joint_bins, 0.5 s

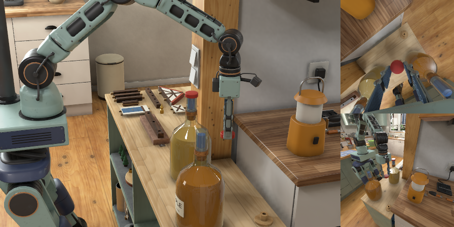R joints 9 44 -18 77 15 61 -10, 585 -207 281, 1 0 -100, -33 -94 0, 43. Torso joints 406. Base. Camera 38 -1557 946, 24 89 -39, 97 -26 0

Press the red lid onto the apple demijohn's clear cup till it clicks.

131 94 107 133 126 161 139 63 127 128 128 128
